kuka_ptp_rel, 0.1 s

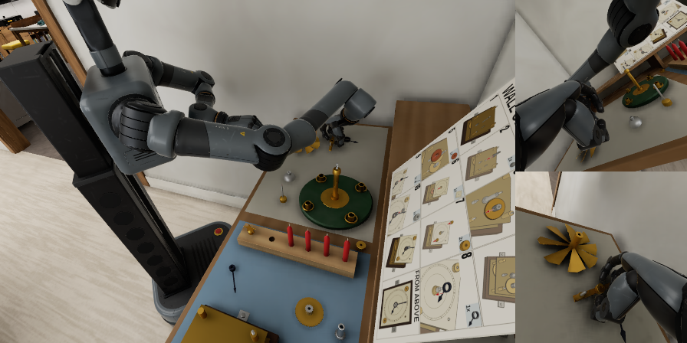R joints 59 35 -46 59 96 -76 -66, 661 -127 2, -1 0 -100, 0 100 0, 16, tips 17 24 107, 26 68 109, 6 44 75, -13 40 66. L joints 50 34 -91 132 -25 -75 86, 382 -133 109, 47 -33 -82, -67 47 -58, 3, tips 17 -33 108, 25 -61 109, 6 -44 75, -13 -40 67. Torso joints 562. Base. Camera 165 -822 629, 20 73 -66, 92 -38 -14

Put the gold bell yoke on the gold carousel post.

R: PTP_REL {A1 0.01, A2 -0.05, A3 0.02, A4 -0.12, A5 0.07, A6 -0.17, A7 -0.28}
R: GRIP(14.7)
R: SET_thumb({thumb_x 0.1, thumb_y 1.2, thumb_z -0.1})
R: SET_index({index_x 0.0, index_y -2.1, index_z 0.8})
L: GRIP(3.0)
